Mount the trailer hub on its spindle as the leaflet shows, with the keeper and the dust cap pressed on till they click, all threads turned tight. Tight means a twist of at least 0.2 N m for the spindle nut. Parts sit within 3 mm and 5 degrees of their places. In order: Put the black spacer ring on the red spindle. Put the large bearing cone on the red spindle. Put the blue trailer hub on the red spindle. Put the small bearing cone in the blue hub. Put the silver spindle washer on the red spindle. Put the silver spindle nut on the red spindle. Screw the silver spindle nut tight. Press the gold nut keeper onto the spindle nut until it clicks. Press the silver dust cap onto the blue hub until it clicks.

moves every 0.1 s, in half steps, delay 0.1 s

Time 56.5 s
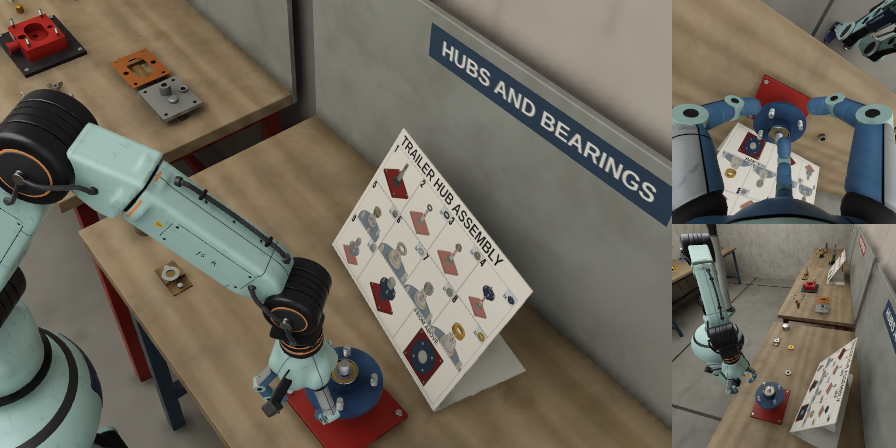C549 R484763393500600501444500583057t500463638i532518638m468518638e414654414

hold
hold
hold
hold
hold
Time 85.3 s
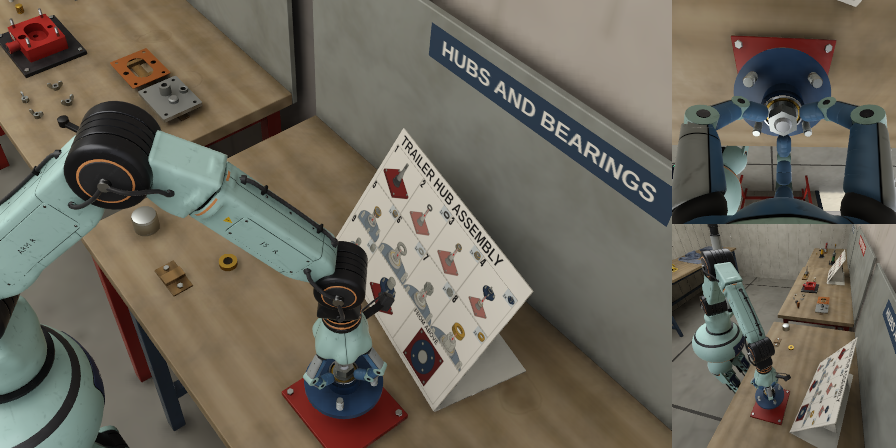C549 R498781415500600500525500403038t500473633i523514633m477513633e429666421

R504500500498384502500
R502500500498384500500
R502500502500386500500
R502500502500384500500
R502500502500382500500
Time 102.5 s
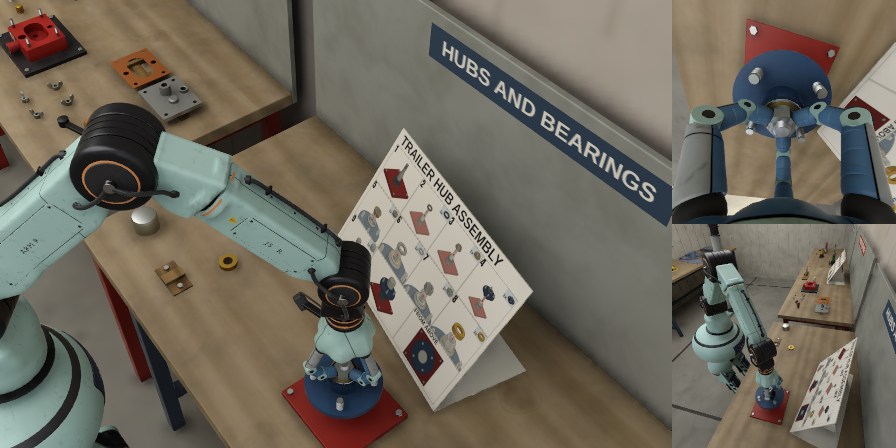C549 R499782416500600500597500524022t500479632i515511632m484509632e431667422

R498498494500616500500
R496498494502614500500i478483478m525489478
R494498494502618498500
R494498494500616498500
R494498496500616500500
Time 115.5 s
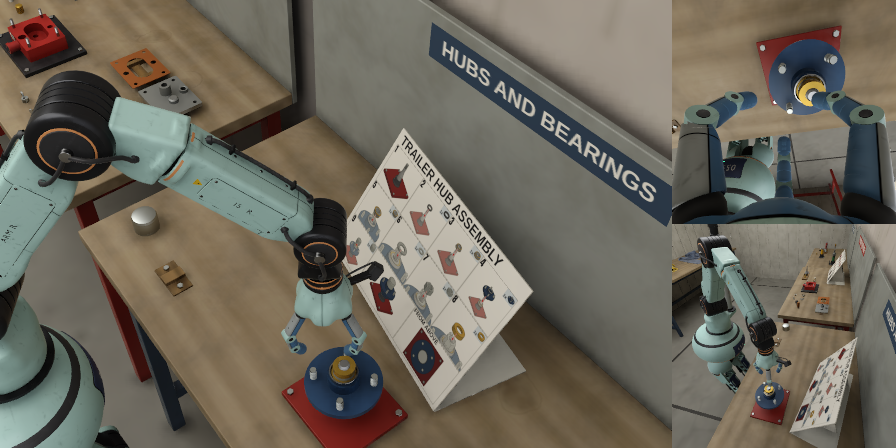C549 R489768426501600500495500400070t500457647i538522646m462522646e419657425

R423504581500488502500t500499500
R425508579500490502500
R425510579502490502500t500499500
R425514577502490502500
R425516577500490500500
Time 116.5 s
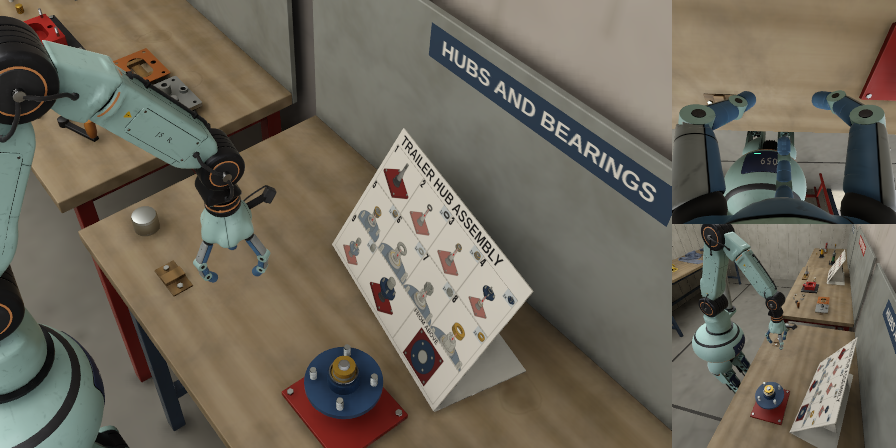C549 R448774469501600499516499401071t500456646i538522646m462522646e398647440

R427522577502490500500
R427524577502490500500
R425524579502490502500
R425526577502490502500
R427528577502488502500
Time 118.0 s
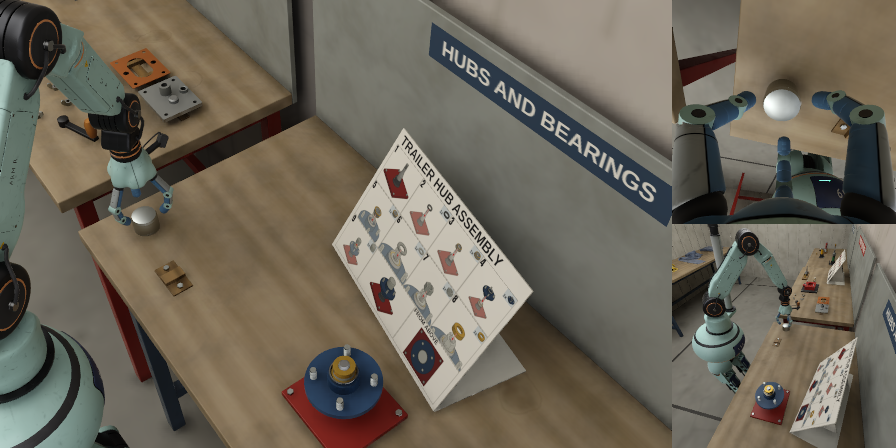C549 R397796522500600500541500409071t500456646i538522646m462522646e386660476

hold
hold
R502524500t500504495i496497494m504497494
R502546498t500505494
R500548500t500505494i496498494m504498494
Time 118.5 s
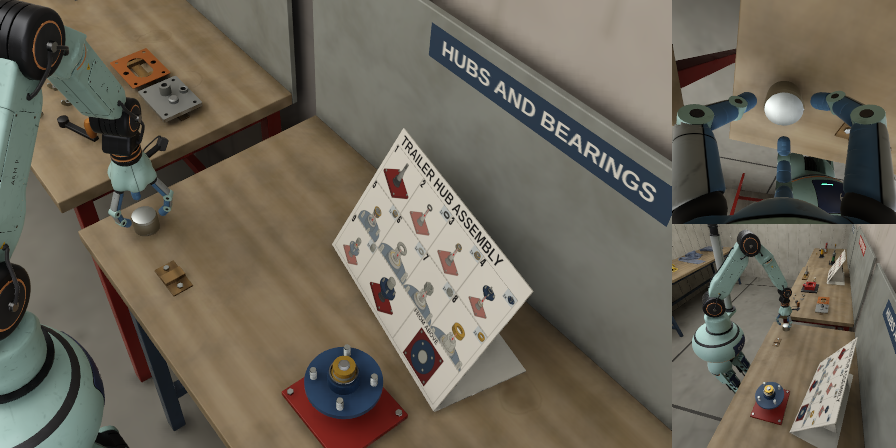C549 R397800522500600500541500409065t500459644i535520643m465520643e386662478

R500538500t500505494i496498494m504498494
R500526500t500504495i496498494m504498494
R500516500i496498494m504498494
R500508500t500502498i496498496m504498496
Rt500502498i500500501m500500501
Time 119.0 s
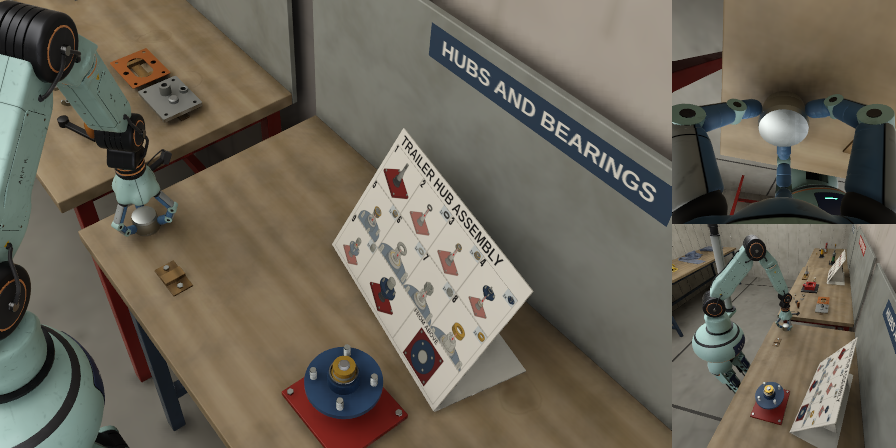C549 R397808522500600500541500409052t500465636i529517634m471517634e388668483

Rt500505499i495497498m505497498
R500500500t500511499i484491492m516491492
Rt500519495i475485483m526485483
Rt500522491i473485481m527485481
R500498498t500523489i474486483m526485482
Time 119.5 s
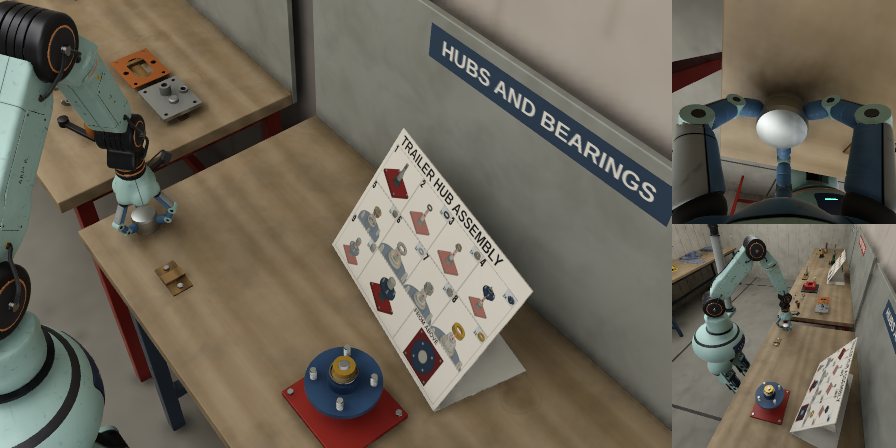C549 R397808522500600500541500409047t500467637i527515632m473515633e388668483

R502486498m525485483
R506470494
R527456472
R547452451
R561452437
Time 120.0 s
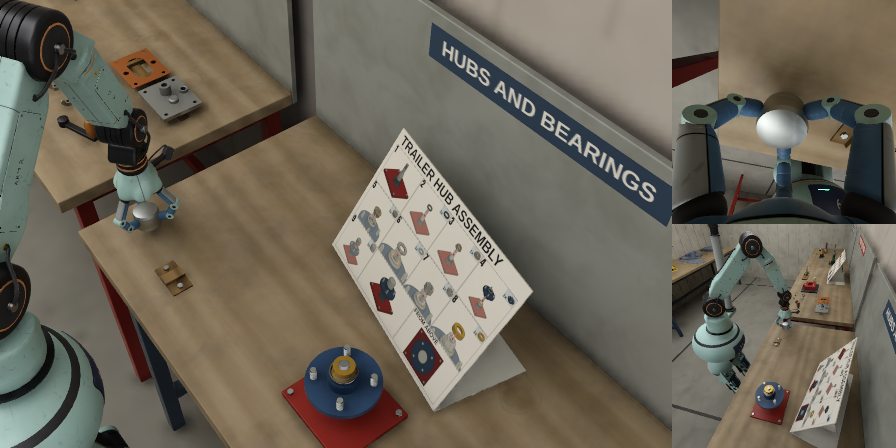C549 R400800518500600500541500409047t500467637i527515632m473515633e388663478

R569456431
R571460427
R571464427498500498500
R573466425
R573468425i475486484
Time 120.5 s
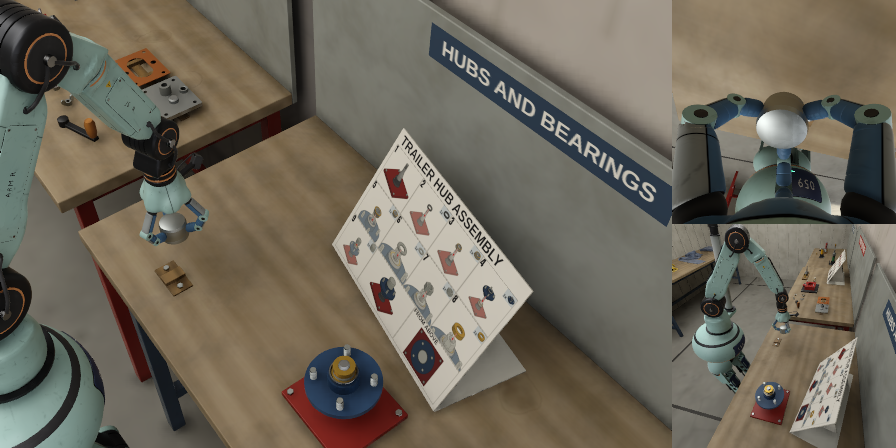C549 R419789499500600501541501409047t500467637i527515632m473515633e394654461

R573470425
R573470425
R573470427
R575470425
R573472425
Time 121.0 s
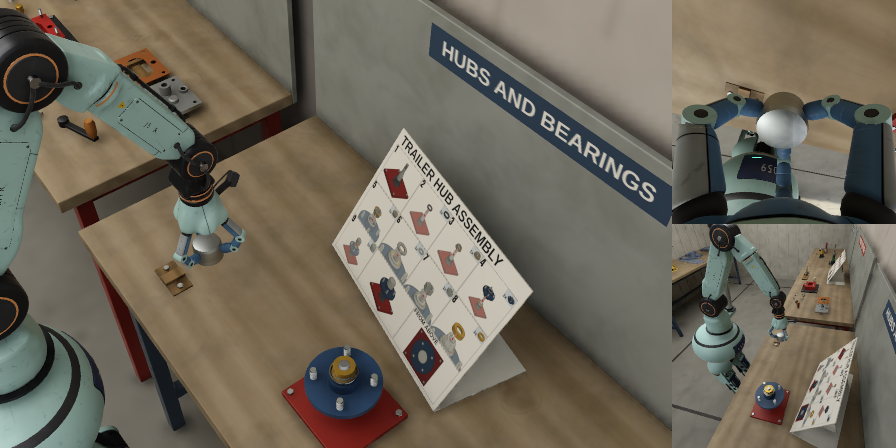C549 R438781479500600501541501409047t500467637i527515632m473516633e397649447

R575474423
R575474425
R575474425t500523488i475487485m525485484
R573476425
R575478423
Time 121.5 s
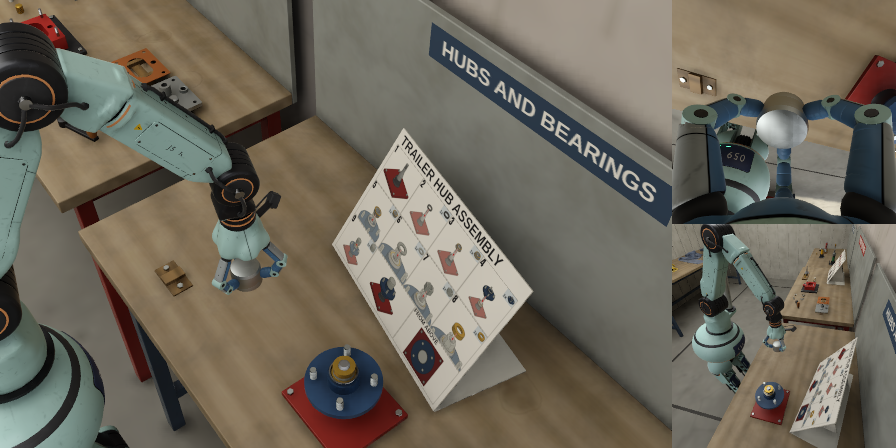C549 R458774458500600501541501409047t500467637i527515632m473516633e401648438

R575478423
R575478423496500500500
R575480423
R575482425
R575484423
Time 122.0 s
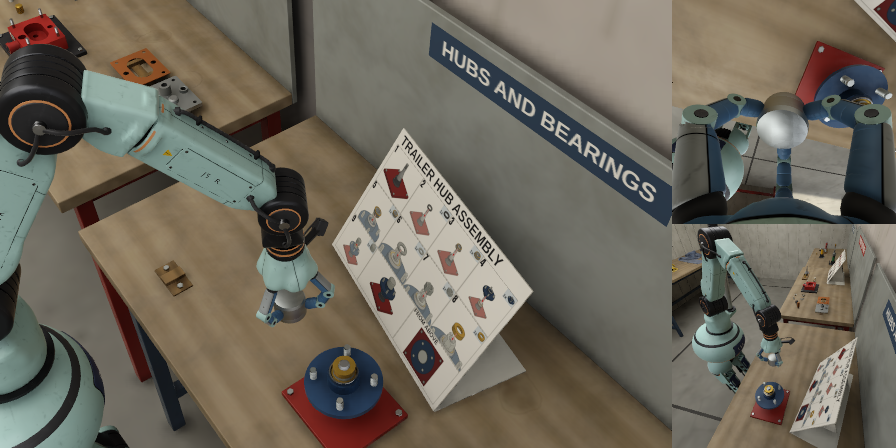C549 R479768437499600500541501409047t500467637i527515632m473516633e410651431

R571488425
R567492431
R559496439
R543504457
R529510473t500523487m525484484
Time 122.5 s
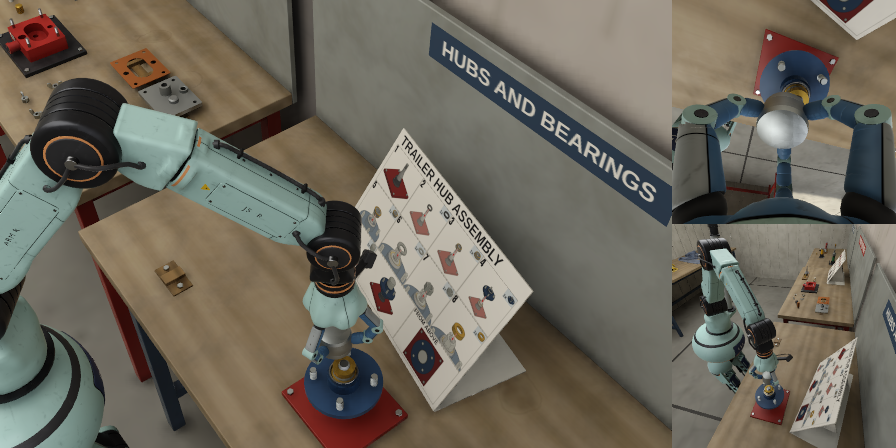C549 R496765418499600500541501409047t500468637i527515632m473516633e421658423

R512508486
hold
hold
R500500502500500498500
hold
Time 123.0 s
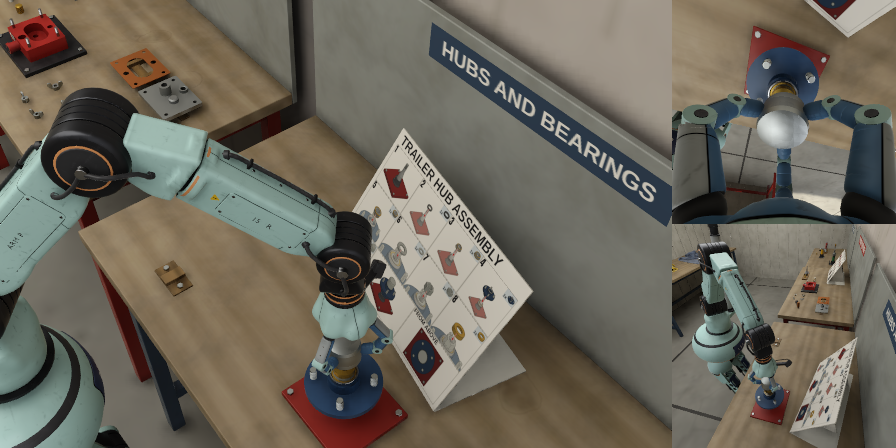C549 R499767416500600500541500409047t500468637i527515632m473516633e424661422

R500500500
R500502500
R498520502
R498540504
R498544502
R500538500
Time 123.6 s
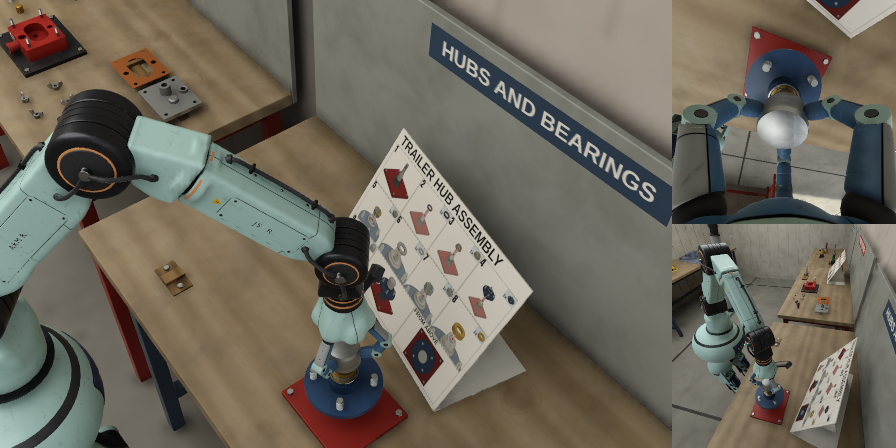C549 R498771416500600500541500409047t500468637i527515632m473516633e425662422

R500530500
R500522500t500524486i475487486m524484485
R500518500
R500518500
R500518500
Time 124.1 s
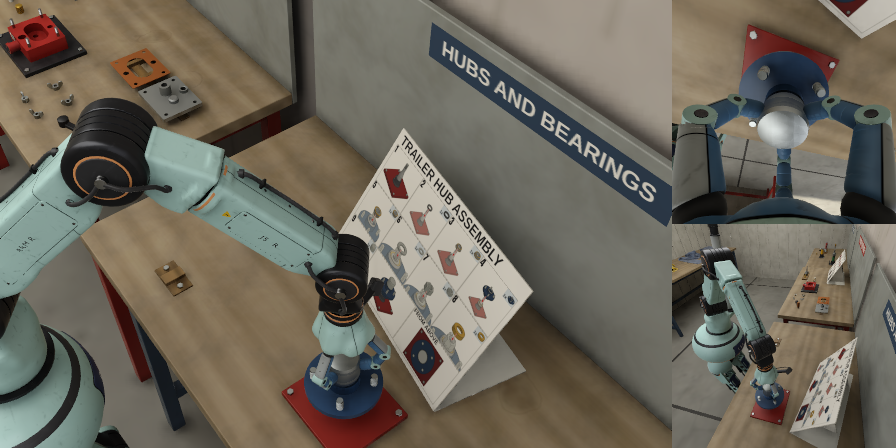C549 R498779416500600500541500409047t500468636i526516633m472516633e429665422

R500516500
R500516500
Rt500522489i476484486
hold
hold
R500508502m526484484
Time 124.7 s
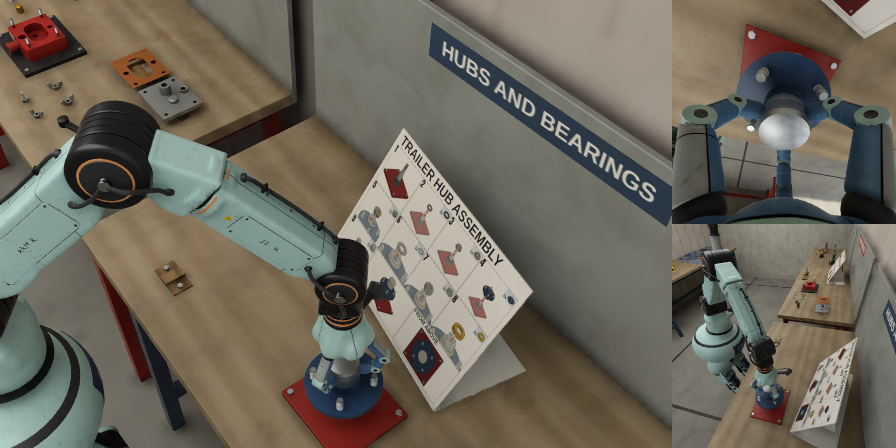C549 R498781416500600500541500409047t500469635i526517633m472516633e430666422

R500502502
R500498502
R500494502
R500494502
hold
Ri475483484m527484483
hold
Rt500517493i481487489m521487489
R500498500t500506498i493495498m508495498
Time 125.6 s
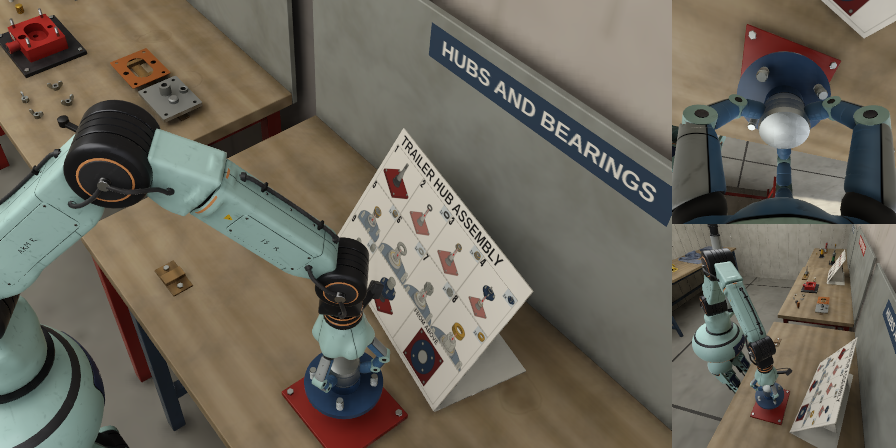C549 R498780416500600500541500409047t500469635i526517634m472516634e429665422

Rt500499500i500500502m500500502
R500500502t500497499i502501504m498501504
R500496502t500496499i503502506m496502506
R500478500t500490507i512506510m489506510
R500454500t500486512i515507510m487508510
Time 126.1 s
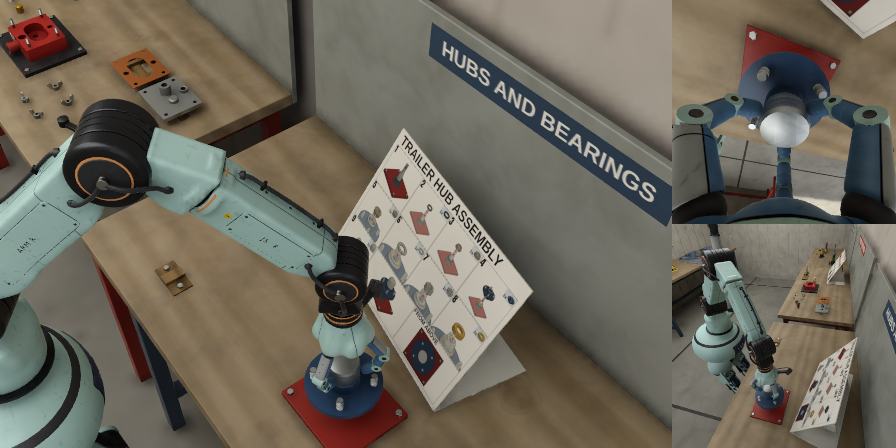C549 R498779416500600500541500409056t500465636i530520640m468519640e429665422

R500434500t500491509i508503505m494503505
R500422500m500500501
R500426500t500501500i498498499
R500438500
R500452500
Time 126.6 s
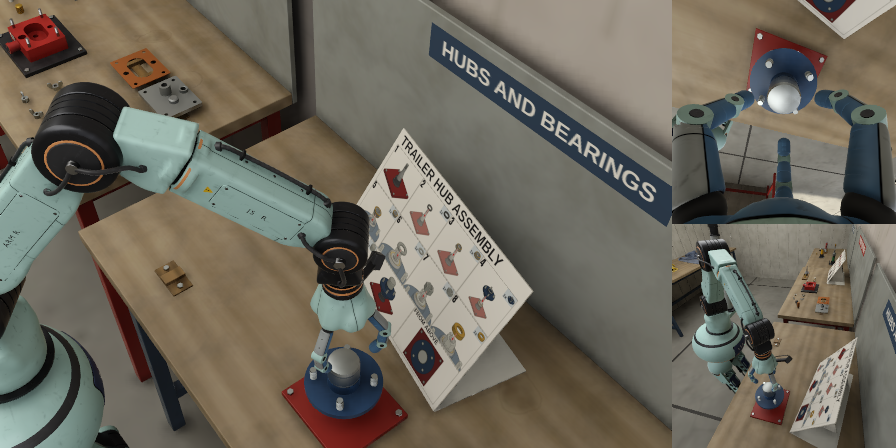C549 R499761416501600500541500409076t500454646i540524647m459523647e422659422

R500468500t500499500
R500482500
hold
hold
hold
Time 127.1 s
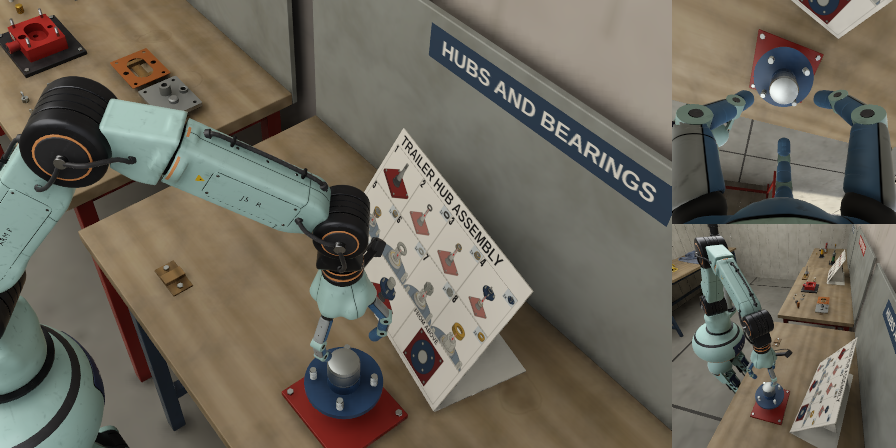C549 R498755416500600500541500409076t500454646i540523646m460523647e419657422

hold
hold
hold
hold
hold
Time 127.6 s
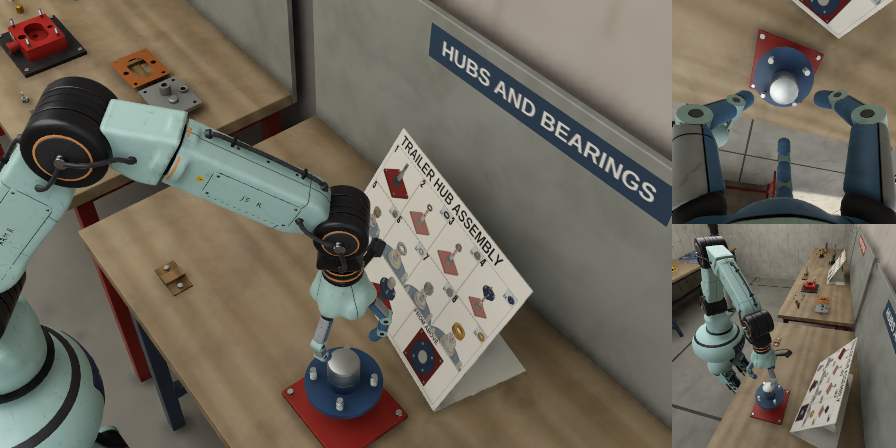C549 R498755416500600500541500409076t500454646i540523646m460523647e419657422

hold
hold
hold
hold
hold
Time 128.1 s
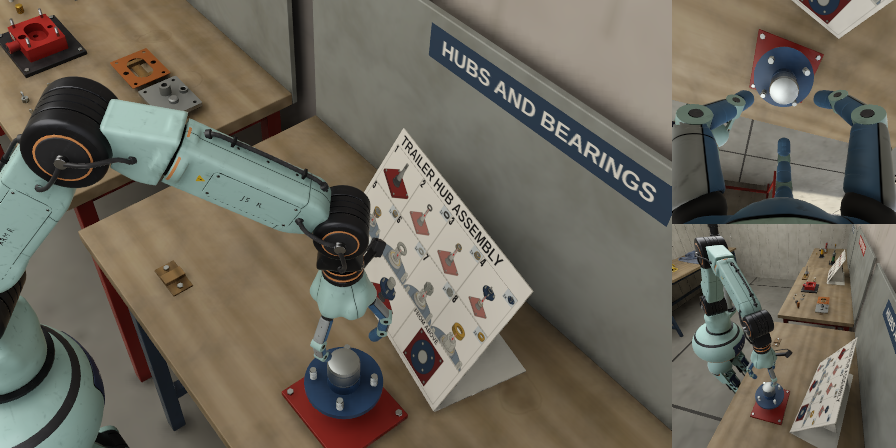C549 R498755416500600500541500409076t500454646i540523646m460523647e419657422

done
